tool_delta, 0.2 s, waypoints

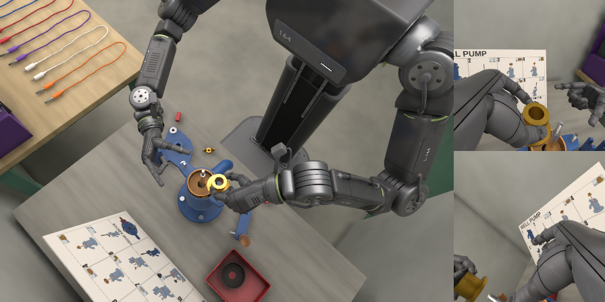R -63 682 235, 81 0 -58, -58 0 -81, 61, tips 13 -11 103, 12 89 104, 5 37 62, -8 34 55, -18 33 50. L 45 641 187, -54 67 51, 69 0 73, 17, tips 13 -19 104, 14 -59 105, 5 -38 53, -9 -35 47, -18 -35 42. Base. Camera 962, 9 92 38, 100 -9 0

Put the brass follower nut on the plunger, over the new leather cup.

R500500500500500500499t500500500i500500500m500500499r501500501l500500500 L528504520500500500485t503478494i502521493m500500500r500500500l500500500 B500500500
